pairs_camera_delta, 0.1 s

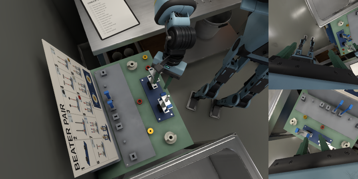R 107 -25 676, -17 64 75, -88 -44 17, 36. L 489 25 379, 2 34 94, -94 -32 13, 110. Base. Camera 1629, -1 -34 -94

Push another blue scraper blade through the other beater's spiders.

R: position x=-22 y=+0 z=+4 rotation rx=+3.8 ry=-1.6 rz=-9.1 | L: position x=+0 y=+2 z=+2 rotation rx=+0.2 ry=+0.1 rz=-0.1 | base forward=+0 left=+0 turn_left=+0.0
